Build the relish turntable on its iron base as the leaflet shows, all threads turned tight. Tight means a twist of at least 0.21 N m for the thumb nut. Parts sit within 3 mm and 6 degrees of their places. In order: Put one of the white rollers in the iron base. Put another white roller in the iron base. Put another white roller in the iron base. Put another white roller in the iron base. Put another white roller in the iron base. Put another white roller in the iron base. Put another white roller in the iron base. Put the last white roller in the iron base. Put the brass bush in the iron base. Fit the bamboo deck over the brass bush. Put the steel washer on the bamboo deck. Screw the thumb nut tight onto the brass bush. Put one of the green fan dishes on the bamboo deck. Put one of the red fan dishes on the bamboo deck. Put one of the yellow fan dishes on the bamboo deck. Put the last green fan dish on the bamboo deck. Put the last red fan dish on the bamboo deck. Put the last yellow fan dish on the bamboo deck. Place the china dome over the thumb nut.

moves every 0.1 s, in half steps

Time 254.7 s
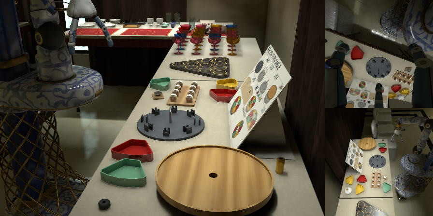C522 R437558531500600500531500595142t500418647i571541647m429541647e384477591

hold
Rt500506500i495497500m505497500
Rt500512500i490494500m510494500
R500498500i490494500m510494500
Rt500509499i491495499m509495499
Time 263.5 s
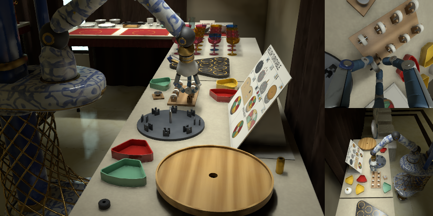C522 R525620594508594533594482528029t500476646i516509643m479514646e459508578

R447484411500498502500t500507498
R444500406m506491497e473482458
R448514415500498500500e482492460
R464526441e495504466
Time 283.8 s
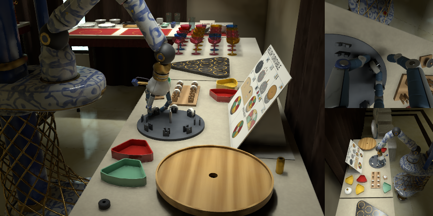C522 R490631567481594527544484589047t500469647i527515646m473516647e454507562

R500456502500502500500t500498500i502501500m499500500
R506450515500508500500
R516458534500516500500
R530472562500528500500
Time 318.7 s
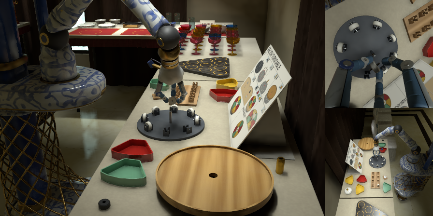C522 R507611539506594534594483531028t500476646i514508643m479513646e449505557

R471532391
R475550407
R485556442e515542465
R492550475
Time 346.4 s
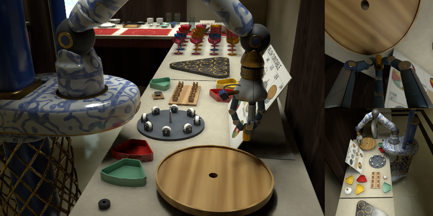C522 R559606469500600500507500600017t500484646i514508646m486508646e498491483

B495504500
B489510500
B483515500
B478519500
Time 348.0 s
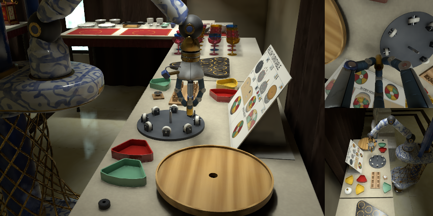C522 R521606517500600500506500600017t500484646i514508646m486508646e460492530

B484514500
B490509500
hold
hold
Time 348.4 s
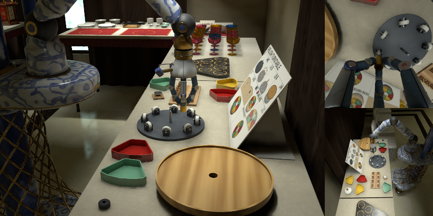C522 R517606522500600500506500600017t500484646i514508646m486508646e456491535

hold
hold
hold
hold
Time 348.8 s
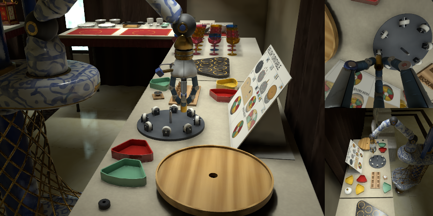C522 R517606522500600500506500600017t500484646i514508646m486508646e456492535

R488502524
R476504552
R464504579498500500500
R458506592498500502500
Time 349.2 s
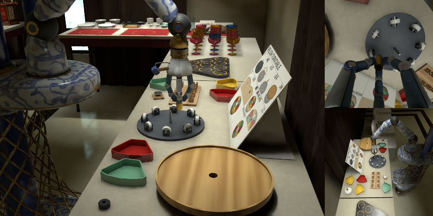C522 R514607529500600500506500600017t500484646i514508646m486508646e454488540

R462506581
R473504557
R484502529
hold
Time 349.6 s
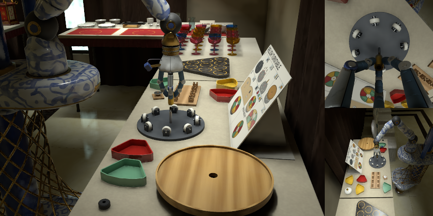C522 R507608545499600499506501600017t500484646i514508646m486508646e453485547

hold
hold
hold
R498508500t500510495m511492494
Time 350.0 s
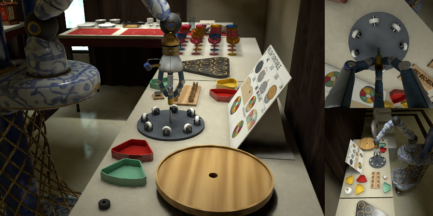C522 R507608545499600499506501600017t500484646i514508646m486508646e453485547

R498518500
R500520500
R500518500
R500518500500500498500
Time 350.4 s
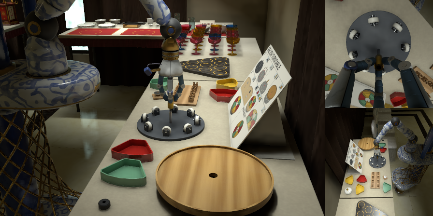C522 R507612545499600499506501600016t500484646i514508646m486508646e455487547

R500520500
R498520500
R500522498
R500526498
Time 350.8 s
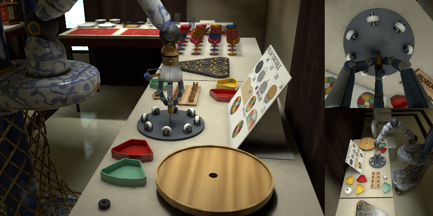C522 R507618545500600499506501600017t500484646i514508646m486508646e457490547

R500534500
R500538500
R500536500
R500528500
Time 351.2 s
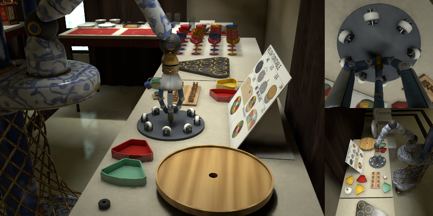C522 R506626545499600499506501600016t500484646i514508646m486508646e461495546

R500520500
hold
R500502500
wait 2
Rt500508496i490494495m508495496
Rt500503499i497498499m503498499
Rt500499500i501500500m499500500
Rt500499500i501501500m499501500
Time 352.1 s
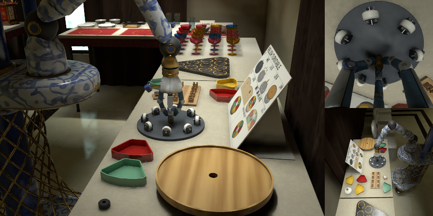C522 R507627545500600499506501600018t500483646i515508647m486508646e462496546

Rt500498500i501501500m498501500
Rt500498500i502501500m498501500
Rt500494500i506504500m495503500
Rm495503500
hold
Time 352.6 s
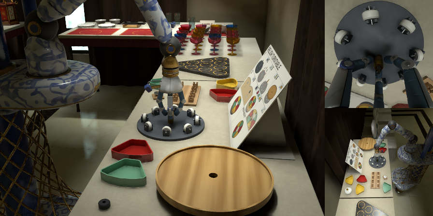C522 R507628545500600499506501600031t500476646i520512647m480511646e462497546

Rt500498500
R500496500m499501500
R500478500m499501500
R500456498
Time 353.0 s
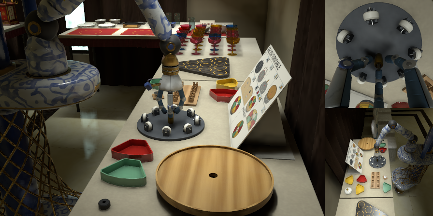C522 R507624545500600499506501600034t500475646i522512647m479512646e462495546

R501448496498498502500
R505452491497494507500t500497500i502501500m498502500
R517466469490482516500t500492500i507504500m493504500
R531480442482466527500t500488500i510506500m490506500
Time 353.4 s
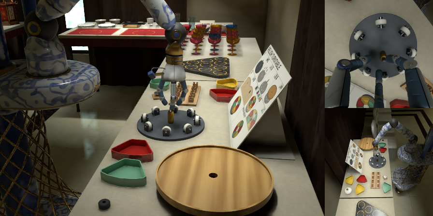C522 R509615540492599494496506600042t500470647i525514647m475515646e459492546

R542494420471454537500
R546502408464446540500e557582525
R547504401457442537500
R547506401453440534500
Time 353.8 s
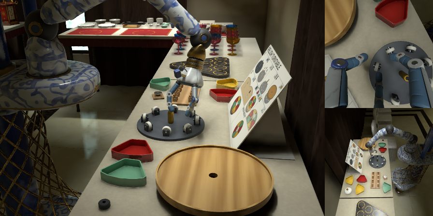C522 R516615521474590466459521589058t500463646i532518647m468518647e469507550

R545508402448440527500
R545508402445440521500
R542508406444442515500
R539508413447444510500
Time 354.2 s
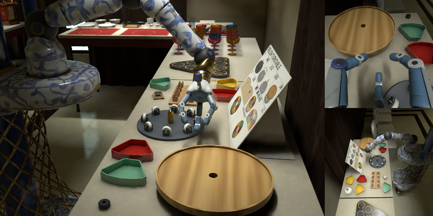C522 R527616497486561422420540546058t500463646i532518647m468519647e476522557

R529506431458454505500
R521504452470468501500
R510504476484482499500
R503504493
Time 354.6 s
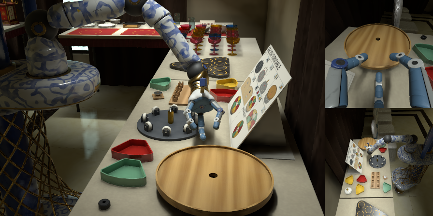C522 R531616487501546411413544521058t500463646i532518647m468519647e477529563

hold
hold
hold
hold
R502520498
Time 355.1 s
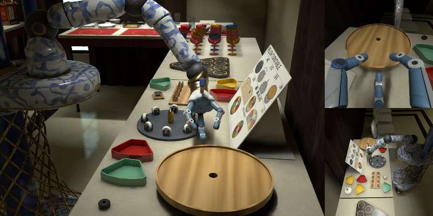C522 R531616488502545411413545521058t500463646i532518647m468519647e477529564

R503540493
R505552491
R504550487
R502532473
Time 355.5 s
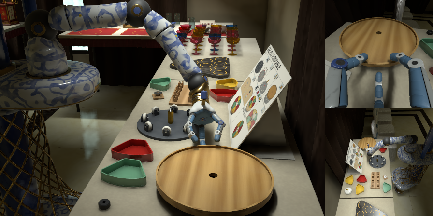C522 R532626486501545411413544521058t500463646i532518647m468519647e479538562

R501512457
R502502449
R502500447
R500500451
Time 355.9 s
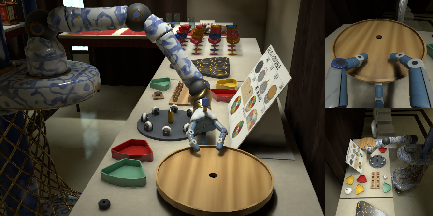C522 R532627474501545411413544521058t500463646i532518647m469518646e479541555

R500500460t500503500i497498499m502499500
R501502478t500505500i495497499m504498500
R501504492t500507500i495497500m506496500
R500506500496500499500i496498500m504498500
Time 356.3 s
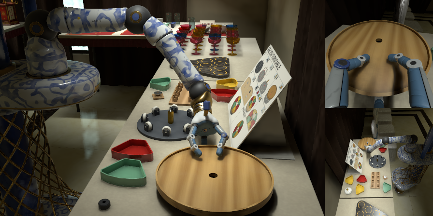C522 R532628470502545411413545521048t500468646i528516646m473516646e479542552

R500506502492500499500t500505500i496498500m504498500
Rt500505500i496498500m504498500
Rt500503499i496497499m503498499
Rt500515494i480489491m519488491
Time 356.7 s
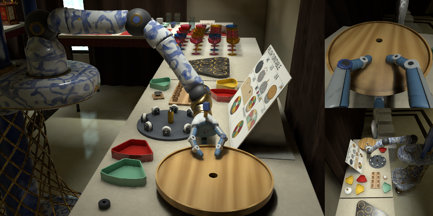C522 R532629470502542409413545520039t500473646i524514646m477514646e479545553

Rt500524488i470482482m530482482
Rt500499502i502501502m498501502
Rt500495505i504505505m493505503
Rt500494506i510509507
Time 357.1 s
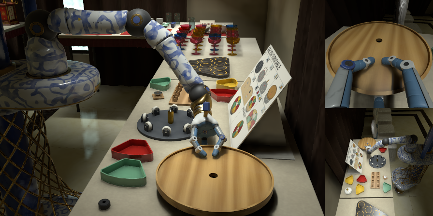C522 R532629470502542409413546519026t500479646i516509645m480512646e479545553

Rt500501502
Rt500504500m498501501
Rt500505500
Rt500505500i501501500
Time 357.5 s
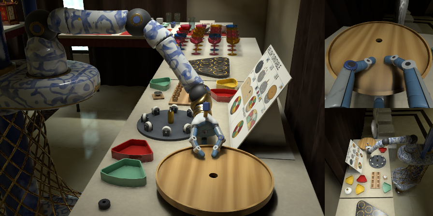C522 R532629470502542409413545519029t500483647i520511646m477514647e479545553

Rt500505500
Rt500505500
Rt500506500
Rt500506499
Rt500507499
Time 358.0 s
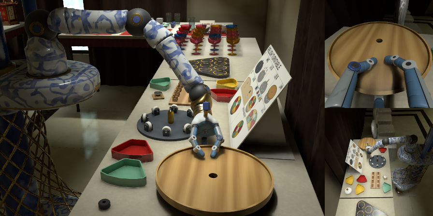C522 R532628470502542409413546519027t500487648i520512646m477514647e479545553

Rt500508499
Rt500508499
Rt500517490i482490491m519489491
Rt500530478i466480476m536479476
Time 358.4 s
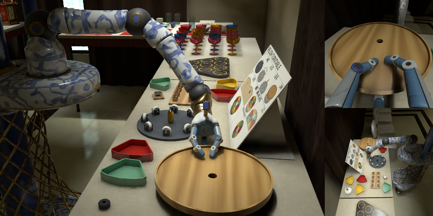C522 R532628470502542409413546519024t500490649i520512646m477514647e479545553

Rt500538467i458476461m544475461
Rt500536470i471483473m542474462
Ri474484474
Rt500535470
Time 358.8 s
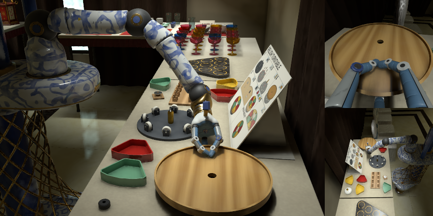C522 R533628470502541409414547519007t500494646i504503639m482513645e479545553

hold
hold
R498500502498500502500
R498496502494500503500
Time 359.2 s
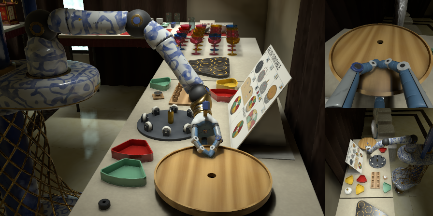C522 R532628470502540408414547518007t500494646i505503639m482513645e479546554

R498488502490500502500m540473463
R500482502486500500500t500534471i473484473
R500484502484500503500
R500486502484500503500m538473464
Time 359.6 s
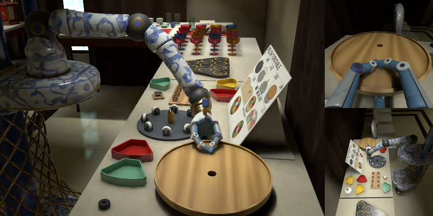C522 R532625470501530404413548514005t500495646i505502640m484513644e479550557

R500486502484500501500m537473465
R500486502484498501500m538475465
R500484502482498501500
R498484502482500499500m537475466
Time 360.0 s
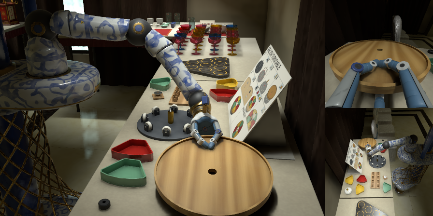C522 R532621470502516401413549506004t500495645i505502640m485512643e479554559

R498484502482500499500
R500482502482500501500
R501480504484500501500m536476468
R500478502488500500500
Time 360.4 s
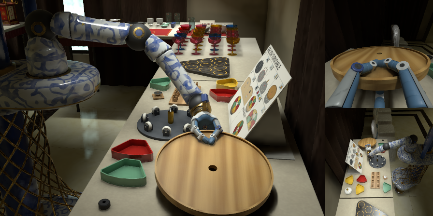C522 R532618471501505400414550501004t500495645i506502640m486512642e478559560

R498474500490500500500
R498470502490500502500
R496462513492498501500
R490452526
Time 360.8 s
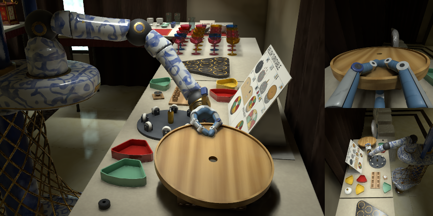C522 R532611473502502400413550499004t500495645i506502640m486512642e479555563

R482454550496498499500
R474466569496496499500
R472478579
R470486582494498501500
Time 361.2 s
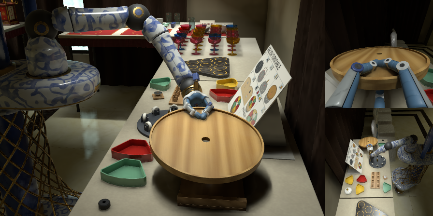C522 R527605488506502400414550496004t500495645i506502640m486512642e477544576

R471492584494496501500
R471494584496496499500
R471496584496496499500
R471498584
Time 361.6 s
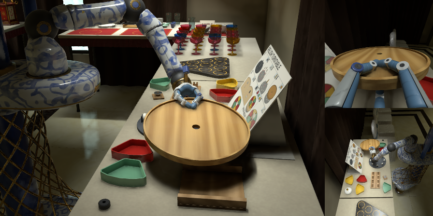C522 R521604506510502400414550492004t500495645i506502640m486512642e472538589

R471500584496498501500
R470498582496496501500
R471498584494496499500i471486471
R471498584494496499500
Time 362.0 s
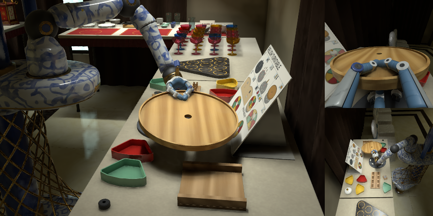C522 R516604522513502401414550490004t500495645i506502640m486512642e466535599

R471500584496496501500
R471500584496496501500
R471500584496496499500
R473498583m535474468
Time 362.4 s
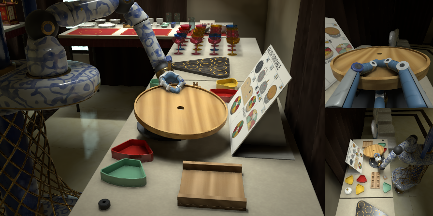C522 R510605542517502401415550486004t500495645i506502640m486512642e460533608

R470498582494498499500
R470500582494496499500
R471500584496496499500
R472498581496496501500
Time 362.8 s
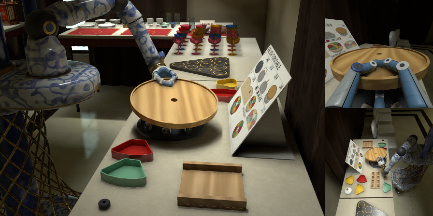C522 R504605561520502402415550484004t500495645i506502640m486512642e453532615

R476498567496496501500
R482500550
R490498526
R497498509
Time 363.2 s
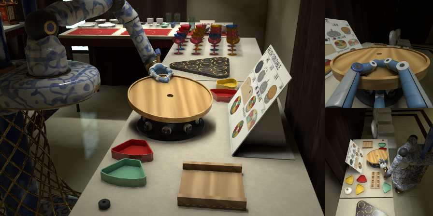C522 R501605570521502402415550482004t500495645i506502640m486512642e449533619

hold
R500498498494500499500
R498498498493500497500
hold
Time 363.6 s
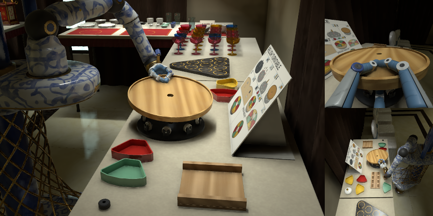C522 R501605570521501402415550482004t500495645i506502640m486512642e449533619

hold
R500514498495498497500e495520507
R497530496497498494500e493530509
R496536499497498494500
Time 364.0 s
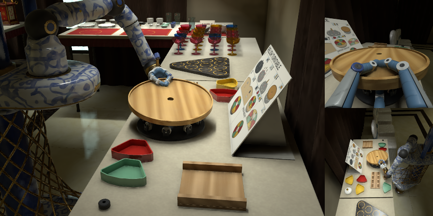C522 R501609569522501403417552481004t500495645i506502640m486512642e449537620

R498534498
R500534498
R500530500498500498500
R498516500
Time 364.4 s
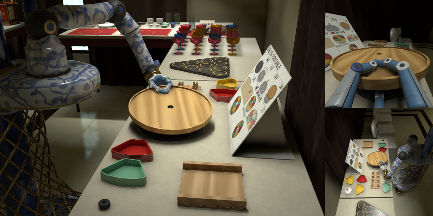C522 R501617570522501403417553481004t500495645i506502640m486512642e450544620

Ri470487471m535474469
hold
hold
R502498500
hold
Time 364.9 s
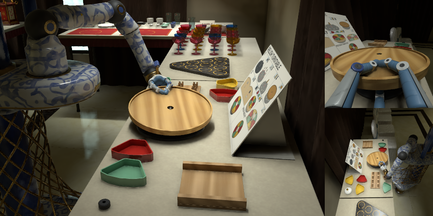C522 R501617570523501403417553481004t500495645i505502640m486512642e450544620

R500502500
R500506500
R500512500498500498500
R498516500502500500500
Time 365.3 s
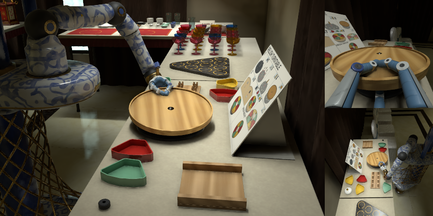C522 R501618570522501403417553481004t500495645i505502640m486512642e450546620

R498518500509500503500
R500516500515500506500
R500514498519500505500i472485472m535474468
R498512498525500506500
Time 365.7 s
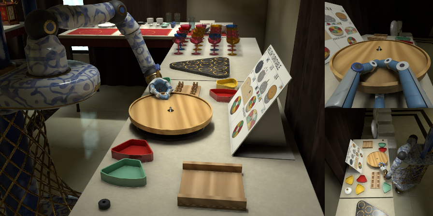C522 R501623570522511403416553487004t500496645i505502640m485512644e451543619

R500510498532500507500t501533472m536473466
R502506498536500508500
R500502498532500507500m537473463
R499500496525500506500m538472462
